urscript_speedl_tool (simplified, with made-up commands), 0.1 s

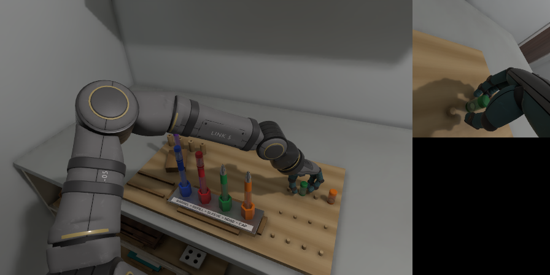R 200 520 461, 0 100 -1, 98 0 21, 27, tips 13 20 104, 20 59 106, 6 59 105. Base. Camera 1354, -5 59 81, 100 9 0

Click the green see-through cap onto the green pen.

speedl(in_tool([0.000, 0.000, 0.000, 0.00, 0.00, 0.00]), a=5)
rq_move(188)
set_thumb([-0.001, 0.052, 0.000])
set_index([-0.002, -0.055, 0.000])
set_middle([0.000, -0.054, 0.000])
set_base([0.000, 0.000, 0.00])
